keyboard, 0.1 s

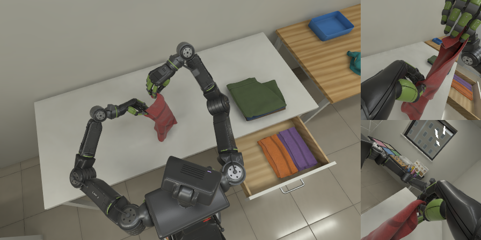R -123 818 516, -33 91 -26, -71 -43 -57, 0, tips 14 50 120, 23 57 126, 3 57 125, -13 51 121, -28 53 109. L -186 954 493, 80 54 -25, -30 2 -95, 0, tips 18 -47 121, 23 -57 125, 5 -54 123, -12 -53 121, -28 -54 109. Base. Camera 2066, -2 90 43, 100 2 0

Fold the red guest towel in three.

R> w4 e3 L> a4 r3 w2 i1 q1 j2
